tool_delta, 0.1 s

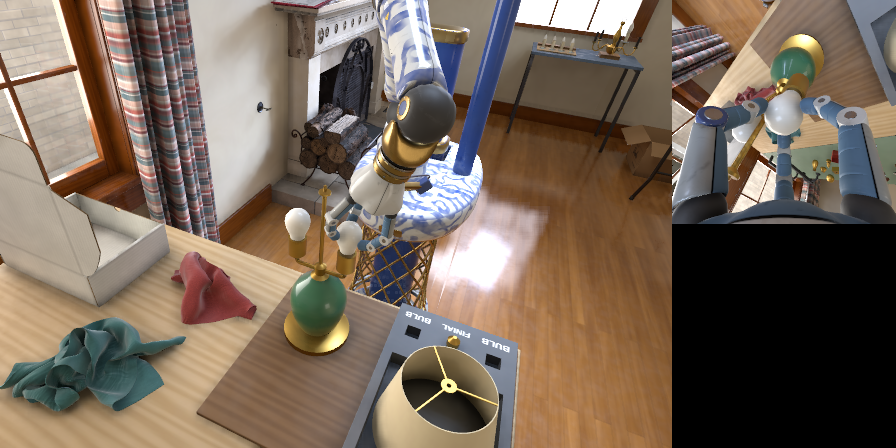R 53 414 565, -30 93 21, -10 19 -98, 41, tips 0 -29 146, 25 15 146, -25 14 146. Base. Camera 704, 4 58 82, 100 -7 0

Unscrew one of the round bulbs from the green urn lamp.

R499499500481489447485t500507498i491495497m509495496 B500500500
